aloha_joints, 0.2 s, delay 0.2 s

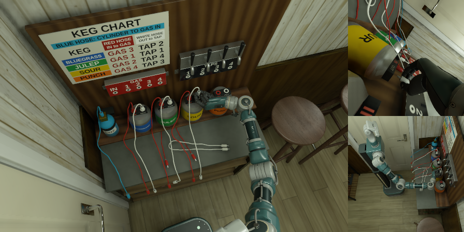R joints 36 35 -10 58 -64 68 9, 702 -268 1048, 94 34 -10, -34 94 -2, 10, tips 16 34 124, 23 60 125, 6 59 124, -10 43 56, -22 42 51. Torso joints 795. Base. Camera 185 48 2057, 40 -14 -91, -34 -94 0
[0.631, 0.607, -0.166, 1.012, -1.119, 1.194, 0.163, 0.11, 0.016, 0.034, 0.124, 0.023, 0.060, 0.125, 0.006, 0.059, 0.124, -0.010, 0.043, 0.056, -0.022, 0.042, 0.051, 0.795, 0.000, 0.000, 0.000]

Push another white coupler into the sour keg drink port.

[0.628, 0.595, -0.172, 0.975, -1.118, 1.201, 0.130, 0.00, 0.017, 0.052, 0.117, 0.022, 0.053, 0.122, 0.006, 0.050, 0.120, -0.010, 0.043, 0.056, -0.022, 0.042, 0.051, 0.795, 0.000, 0.000, 0.000]
